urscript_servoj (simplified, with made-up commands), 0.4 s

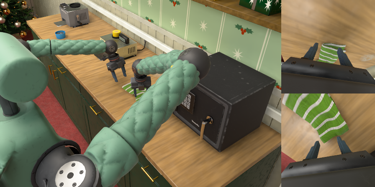R joints 106 2 -125 85 -76 52 31, 809 193 58, 14 9 -99, 71 -71 4, 57. L joints 83 58 -92 89 98 -70 -66, 852 409 63, 7 -27 -96, 99 -6 9, 64. Torso joints 719. Camera -107 -620 983, 60 53 -60, 66 -75 -1
right: servoj([1.8456, 0.0392, -2.1744, 1.4790, -1.3351, 0.9015, 0.5443])
right: rq_move(122)
left: servoj([1.4494, 1.0150, -1.6128, 1.5501, 1.7099, -1.2238, -1.1550])
left: rq_move(107)
set_torso([0.719])

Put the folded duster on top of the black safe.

right: servoj([1.8420, 0.0381, -2.1516, 1.4966, -1.3749, 0.9205, 0.2818])
right: rq_move(129)
left: servoj([1.4795, 0.9943, -1.6493, 1.6202, 1.6119, -1.2329, -1.0759])
left: rq_move(119)
set_torso([0.715])
